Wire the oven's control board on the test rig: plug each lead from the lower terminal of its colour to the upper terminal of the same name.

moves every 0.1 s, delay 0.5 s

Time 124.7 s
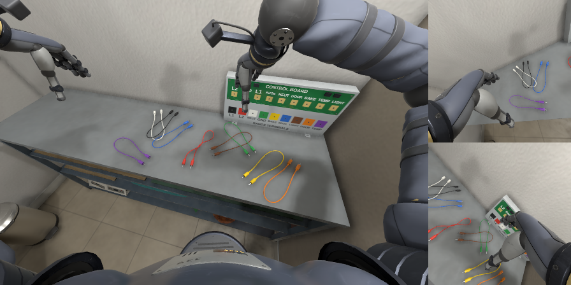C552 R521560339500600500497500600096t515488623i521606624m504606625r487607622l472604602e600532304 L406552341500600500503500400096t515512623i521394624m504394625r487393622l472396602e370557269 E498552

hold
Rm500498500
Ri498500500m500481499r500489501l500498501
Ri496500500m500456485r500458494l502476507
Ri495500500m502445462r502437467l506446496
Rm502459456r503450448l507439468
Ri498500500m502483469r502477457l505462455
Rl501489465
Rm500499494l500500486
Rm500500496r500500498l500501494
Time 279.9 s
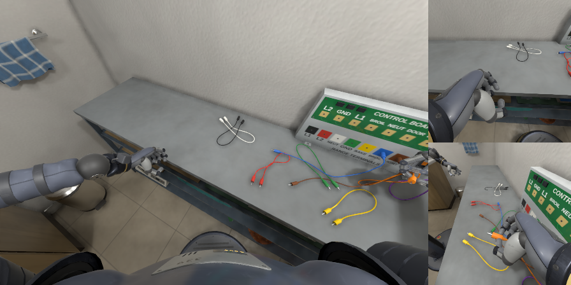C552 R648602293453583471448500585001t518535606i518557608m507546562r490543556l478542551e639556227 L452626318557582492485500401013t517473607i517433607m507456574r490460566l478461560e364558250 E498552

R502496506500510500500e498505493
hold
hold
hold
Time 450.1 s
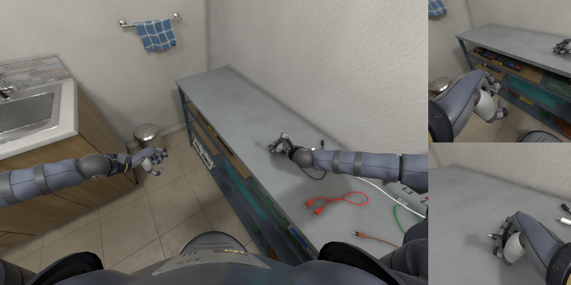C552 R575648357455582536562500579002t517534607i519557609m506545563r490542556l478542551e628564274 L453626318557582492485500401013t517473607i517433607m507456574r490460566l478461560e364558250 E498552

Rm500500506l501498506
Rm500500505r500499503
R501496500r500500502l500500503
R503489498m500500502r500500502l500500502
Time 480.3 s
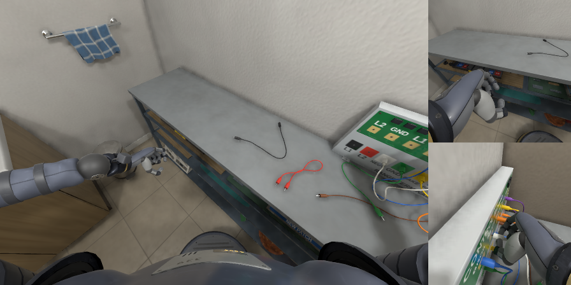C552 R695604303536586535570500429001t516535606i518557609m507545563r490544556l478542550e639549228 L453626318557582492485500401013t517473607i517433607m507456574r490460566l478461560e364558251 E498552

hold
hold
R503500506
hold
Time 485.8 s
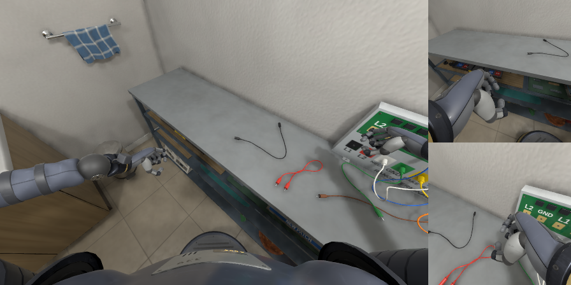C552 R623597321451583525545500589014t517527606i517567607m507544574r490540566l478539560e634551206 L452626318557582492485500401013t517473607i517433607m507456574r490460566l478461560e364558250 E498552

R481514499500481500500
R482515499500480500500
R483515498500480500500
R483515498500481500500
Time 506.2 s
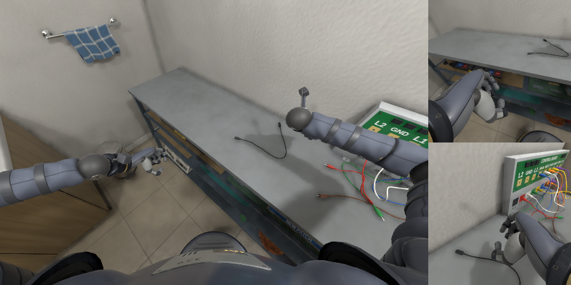C552 R599615359511582556598499482013t517527606i517567608m506543574r490540566l479539560e624571280 L452626318557582492485500401013t517473607i517433607m507456574r490460566l478461560e364557251 E498552

R501518518
R502512511
R502506505
hold
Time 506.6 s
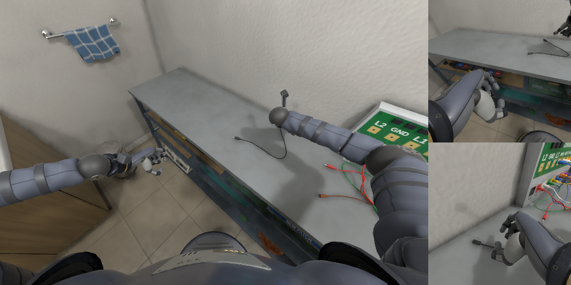C552 R593630378511582556598499482013t517527606i517567608m506543574r490540566l479539560e611577292 L453626318557582492485500401013t517473607i517433607m507456574r490460566l478461560e364557250 E498552

hold
hold
hold
R502508507500499501500
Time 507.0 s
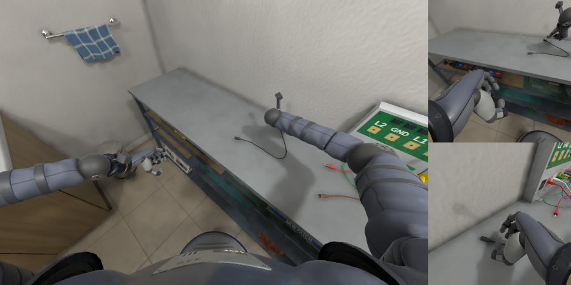C552 R593637385511582556598500482013t517527606i517567608m506543574r490540566l479539560e604581296 L453626318557582491485500401013t517473607i517433607m507456574r490460566l478461560e364557250 E498552

R504515514
R504517517500499500500
R503515517500499500500
R502514514
R502512510
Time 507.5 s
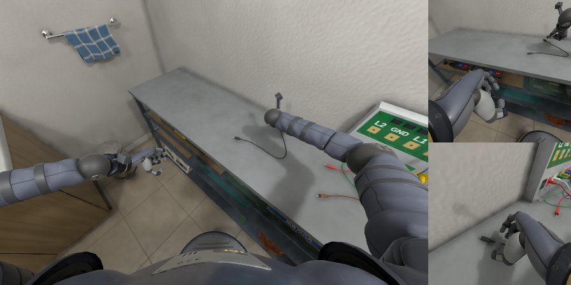C552 R594638386510582557598500482013t517527606i517567608m506543574r490540566l479539560e604581296 L453626318557582492485500401013t517473607i517433607m507456574r490460566l478461560e364557250 E498552

R501511506
R500508504
R500504502
hold
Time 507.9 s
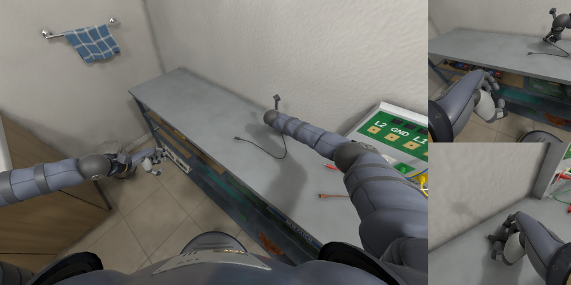C552 R595645393509582556599500484013t517527606i517567608m506543574r490540566l479539560e598584299 L453626318557582492485500401013t517473607i517433607m507456574r490460566l478461560e364557250 E498552

hold
R500501500t500505500i500494500
hold
Ri501494500
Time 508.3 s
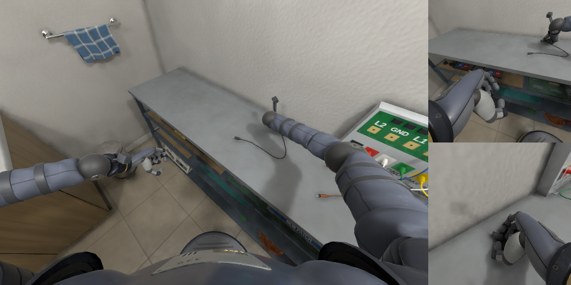C552 R595649396509582557599500484013t517527606i517567608m506543574r490540566l479539560e593586301 L453626318557582492485500401013t517473607i517433607m507456574r490460566l478461560e364557250 E498552

Ri501494499
Rt500501500i501494500
Rt500502500i500495500
Rt500500499i500498499
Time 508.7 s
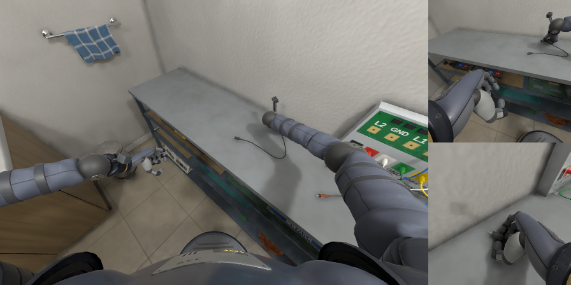C552 R595649396509582556599500484009t517529606i517564608m506543574r490540566l479539560e593586301 L453626318557582492485500401013t517473607i517433607m507456574r490460566l478461560e364557251 E498552

Rt501504498i501495497m500500499r500500498l500500499
Rt501507497i502492496m500500497r500500497l500500497
Rt501506498i501494497
Rt501506498i501493497m500500497r500500497l501500497
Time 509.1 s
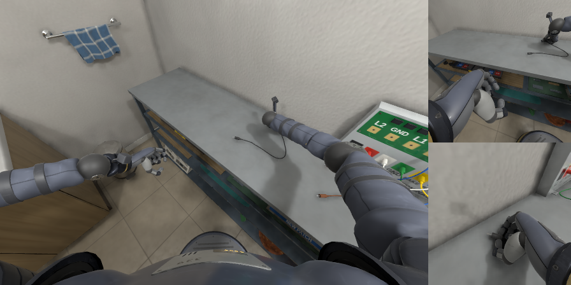C552 R595649396509582556599500484003t517532607i519558608m506543574r490540566l479539560e593586301 L453626318557582492485500401013t517473607i517433607m507456574r490460566l478461560e364557251 E498552

Rm500500497r500500497
Ri501494497m500500497l501501498
Rt500506497m500500497r500500497l500500498
Ri501493497m500500497l500500498
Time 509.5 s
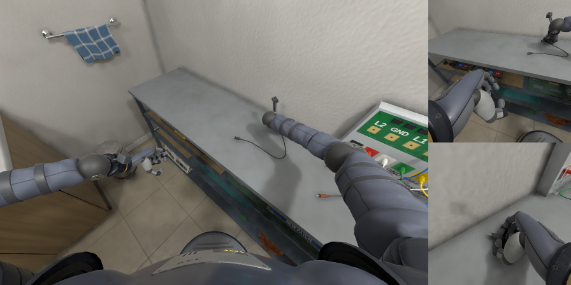C552 R595649395509582556599500484002t518533606i519556608m506543572r490540564l479539558e593586301 L453626318557582492485500401013t517473607i517433607m507456574r490460566l478461560e364557251 E498552

R500499500t501511495i502489494m500500497r500501497l500500498
R500497500t501514492i503486491l500501498
R501494500t501515492i503485491m500501498
R501491500m500501498r500501498l500501499e505493501
R500487500l500501499
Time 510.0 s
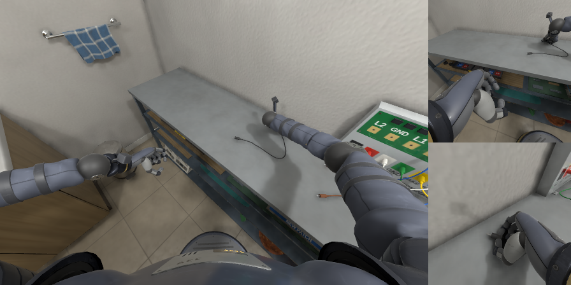C552 R595649396509582557599500484001t518533607i519557608m506543568r490540561l479540555e593586301 L453626318557582492485500401013t517473607i517433607m507456574r490460566l478461560e364557251 E498552

R500484500
R501484500t502515492m500501499r500501499
R500486500
R500490500
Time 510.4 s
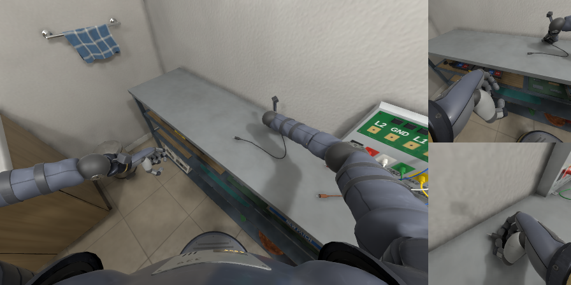C552 R595648395509582557599500484001t518534606i519556608m506544565r490541558l478541552e593585301 L453626318557582491485500401013t517473607i517433607m507456574r490460566l478461560e364557250 E498552

R500495500
hold
hold
hold
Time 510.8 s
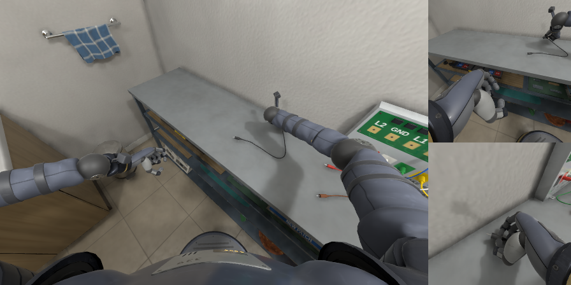C552 R596642396509582557599500484001t517534607i519556608m506545563r490542556l478541551e596582301 L453626318557582491485500401013t517473607i517433607m507456574r490460566l478461560e364557250 E498552

hold
R501493498
R503486495
R507481489
R512479482
R516479475e531488481
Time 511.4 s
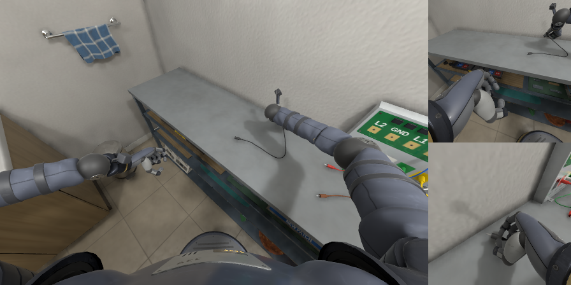C552 R596639395509582557599500484002t517534607i519556608m506545563r490542556l478541551e597581301 L453626318557582492485500401013t517473607i517433607m507456574r490460566l478461560e364557250 E498552

R520482470t502517491i503484490r499501500e533487477
R522484467t503519488i504482487e533488473
R522487466500501500500t503522486i504479485e530489472
R522489466499504500500t504525483i506477482
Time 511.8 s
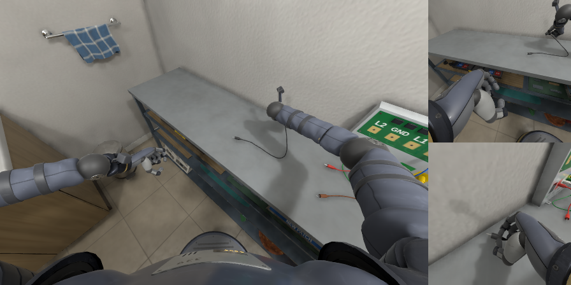C552 R597634393509582557599500484002t517534607i519556608m506545563r490542556l478541551e601579299 L453626318557582491485500401013t517473607i517433607m507456574r490460566l478461560e364557250 E498552

R523490466499508500500t504527481i506475479
R523492466499511500500t505529478i507473476
R524493466499513500500
R524494466499514500500
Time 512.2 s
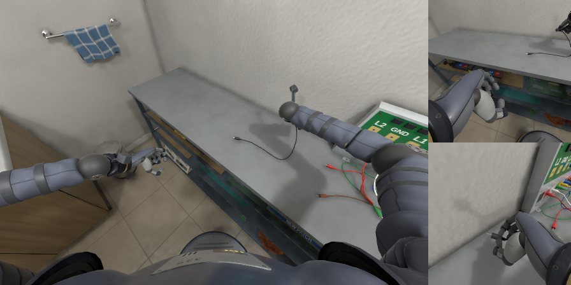C552 R604627383509582557599500484002t517534607i519556608m506545563r490543556l478541551e615575290 L453626318557582491485500401013t517473607i517433607m507456574r490460566l478461560e364557250 E498552

R525496467499514501500t503528479
R526498468499513501500
R526500468499513500500t503526481i507474478l500500499
R527502468499514500500t503523485i506476482m500500499r500501499l500501499e510490483
